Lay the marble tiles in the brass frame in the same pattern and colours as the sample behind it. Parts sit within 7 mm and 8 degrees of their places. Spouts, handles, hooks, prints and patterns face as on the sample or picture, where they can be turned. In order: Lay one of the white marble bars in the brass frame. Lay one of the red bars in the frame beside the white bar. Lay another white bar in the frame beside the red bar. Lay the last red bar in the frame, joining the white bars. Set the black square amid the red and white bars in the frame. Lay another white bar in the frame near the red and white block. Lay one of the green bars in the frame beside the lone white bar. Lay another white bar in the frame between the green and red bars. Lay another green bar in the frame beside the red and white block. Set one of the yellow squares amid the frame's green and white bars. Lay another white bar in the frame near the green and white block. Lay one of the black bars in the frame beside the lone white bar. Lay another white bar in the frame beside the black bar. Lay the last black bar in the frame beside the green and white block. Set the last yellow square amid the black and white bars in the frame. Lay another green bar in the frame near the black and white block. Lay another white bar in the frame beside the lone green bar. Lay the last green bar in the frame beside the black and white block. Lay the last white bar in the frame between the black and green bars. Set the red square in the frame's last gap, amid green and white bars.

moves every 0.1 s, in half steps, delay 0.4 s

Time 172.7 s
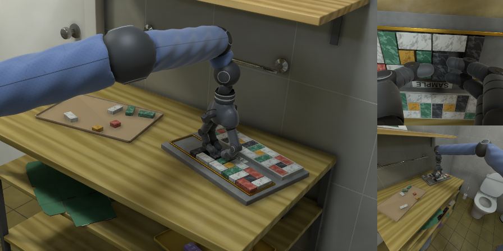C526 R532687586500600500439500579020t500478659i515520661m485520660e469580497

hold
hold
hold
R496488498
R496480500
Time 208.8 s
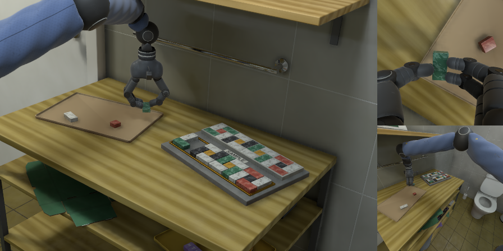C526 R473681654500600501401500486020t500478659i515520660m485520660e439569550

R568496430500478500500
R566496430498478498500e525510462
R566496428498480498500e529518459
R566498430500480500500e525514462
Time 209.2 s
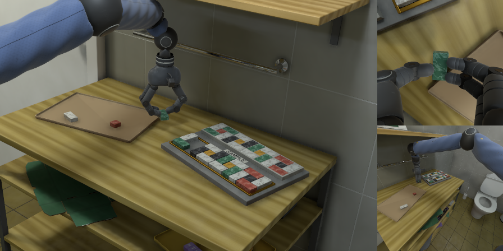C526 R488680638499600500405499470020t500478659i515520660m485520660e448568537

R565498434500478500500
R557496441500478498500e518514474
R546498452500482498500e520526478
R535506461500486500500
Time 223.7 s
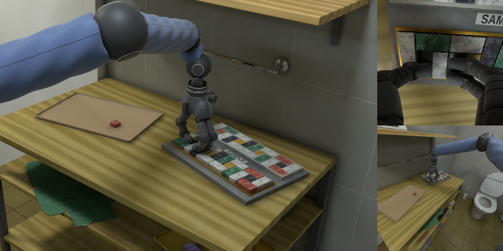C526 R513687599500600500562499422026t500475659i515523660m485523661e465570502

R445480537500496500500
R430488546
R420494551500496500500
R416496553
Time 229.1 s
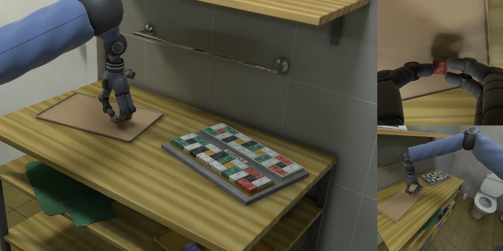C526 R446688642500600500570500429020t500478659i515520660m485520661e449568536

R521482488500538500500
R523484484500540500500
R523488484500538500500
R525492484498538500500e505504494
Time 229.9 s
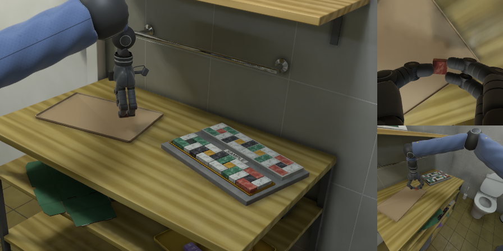C526 R454680638499600500531500405020t500478659i515520660m485520661e452568530

R527498484500538500500
R525498484498538500500
R523496484498538500500e504504496
R523496486500538500500e499490494
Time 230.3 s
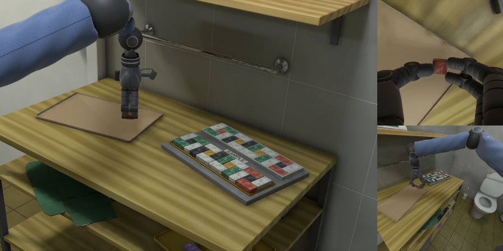C526 R460680634500600500502500400020t500478659i515520660m485520661e453566528

R525494486500538498500e503498492
R527498484500538498500e509512491
R527498484500538500500
R527498484500540500500
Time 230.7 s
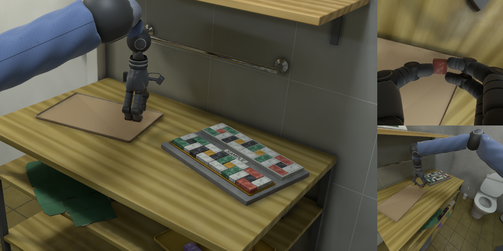C526 R466680631499600500473499404020t500478659i515520660m485520661e455568525

R525496484500538500500
R523496484498538500500e504508496
R525496484498538500500e496492500
R525496484500538498500e500496496
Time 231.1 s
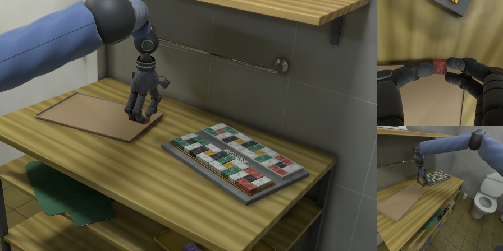C526 R472680628499600500446500416020t500478659i515520660m485520661e457568521

R527496484500538498500e507510493
R527498484500538500500e509518493
R527498486500538500500
R525498484500538500500
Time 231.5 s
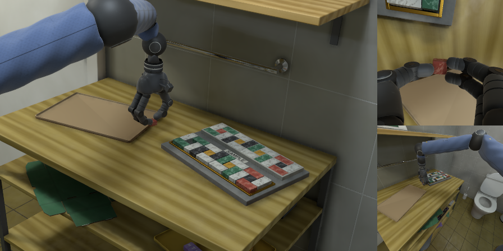C526 R478680624499600500424499435020t500478659i515520660m485520661e458568519

R525496484500538498500
R525494484498538498500e500500500
R523496484498540500500e496492502
R523494486500538500500e502502498
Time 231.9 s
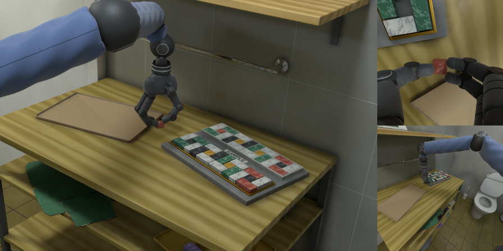C526 R484680621499600500410499456020t500478659i515520660m485520661e460570516

R525498484500538500500e508516495
R527498484500538500500
R527496484500538498500
R525496484500538498500
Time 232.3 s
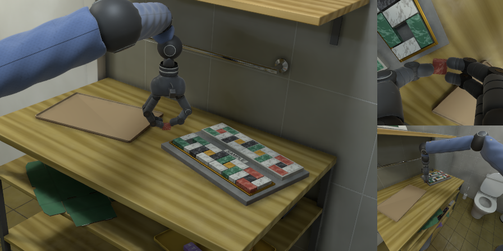C526 R491680618499600500401499488020t500478659i515520660m485520661e461569514

R525496484500538500500e502506502
R525496484500538500500e496494504
R525496486500538500500e498502504
R525496484500538500500
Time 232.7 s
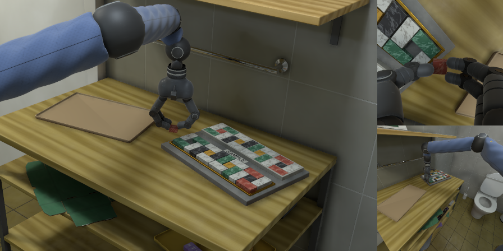C526 R497680614500600500401500517020t500478659i515520660m485520661e463572511

R525498484500538500500
R523496484500540498500
R521498486498538498500
R517500489498534500500
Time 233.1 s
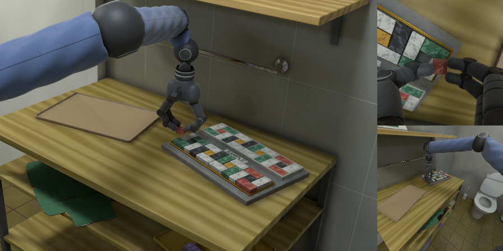C526 R503680611499600500410499545020t500478659i515520660m485520661e463571510

R511506491500528500500
R507510493500520498500
R504510496500514500500
hold
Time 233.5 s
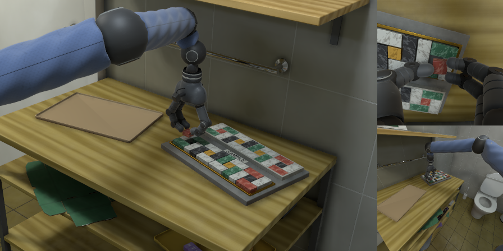C526 R509680608499600500427500568020t500478659i515520660m485520661e464574508

hold
R496496500
hold
hold
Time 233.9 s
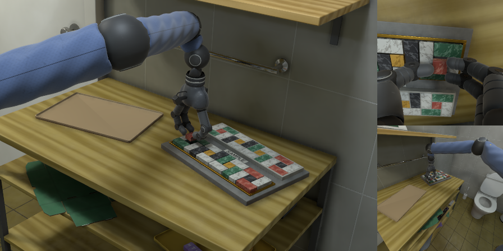C526 R511683607499600500437499578020t500478659i515520660m485520661e465577508

R498504500
R498510500
R498514500
R498512500
R496508500
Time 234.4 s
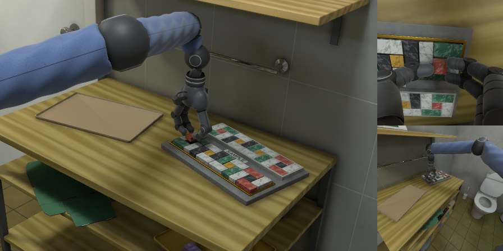C526 R511683607499600500437499578020t500478659i515520660m485520661e466577507

R496504500i500498500
Rt500501500i500499500m500499500
Rt500499500i500501500m500501500
Rt500497500i500502500m500502500
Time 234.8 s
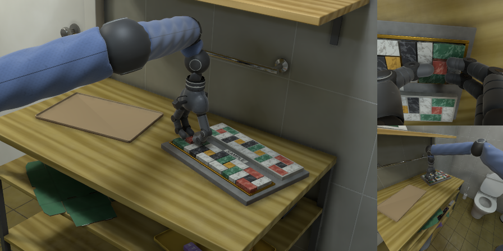C526 R511686607499600500437499578020t500478659i515520660m485520661e466579508

Ri500503500m500503500
Rm500503500
hold
hold
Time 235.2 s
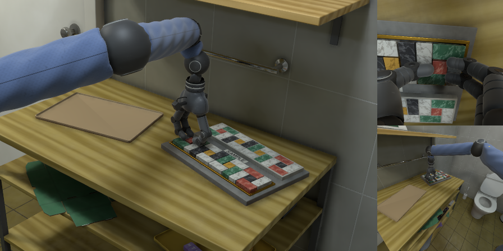C526 R511687607499600500437499578020t500477659i515520660m485520661e466580508

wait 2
R498490498m500500499e497496508
R496480498t500497499i500503499m500503499
R487470493t500489501i500512500m500511500
R477468484t500486507i500520513m500519513e497476484
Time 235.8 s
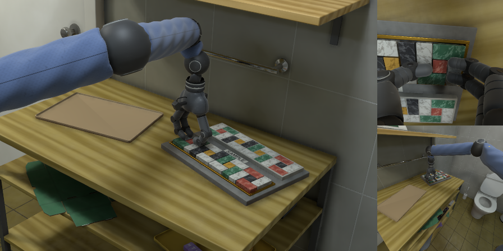C526 R511687607499600500437499578026t500475659i515523661m485524661e466580508

R459464467t500478517i500524517m500524517e497458466
R440462455t500478516i500518514m500519514e503462444
R429464446i500511506m500511506e510478431
R427468446i500507502m500507502e510486431
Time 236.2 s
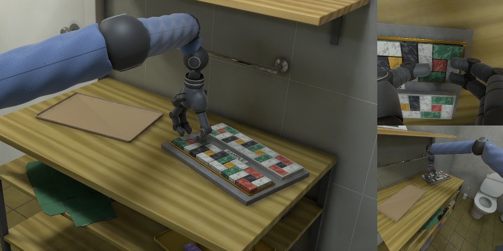C526 R510684606499600500437499578032t500472659i515526660m485526660e466577507

R436474453e507490445
R449478466i500503501m500503501e499480464
R464484477t500499500e492476481
R477488486e493480491
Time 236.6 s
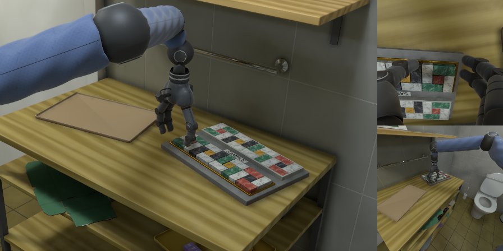C526 R497676596500600501437500578084t500445677i515551677m485552677e466568494

R489492491
R496496496
hold
hold
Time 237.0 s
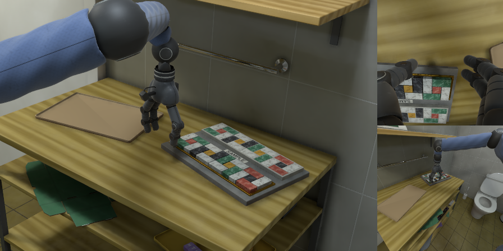C526 R488673589500600501437499578089t500444677i515555678m485555678e466563483

hold
hold
hold
hold
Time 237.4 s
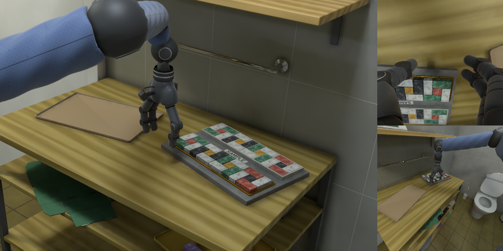C526 R487673588499600500437499578089t500443677i515555678m485555678e466562483

hold
hold
hold
hold
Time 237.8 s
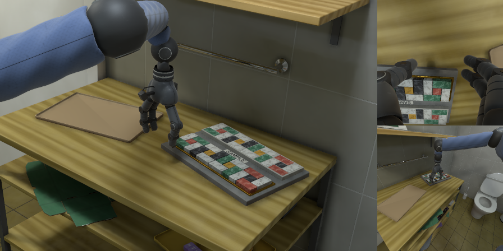C526 R487672588499600500437499578089t500443677i515555678m485555678e466562483

hold
hold
hold
hold
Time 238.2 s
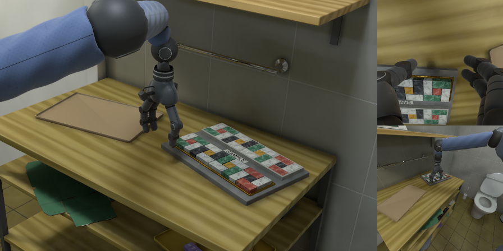C526 R487673588499600500437499578089t500443677i515555678m485555678e466562483

done
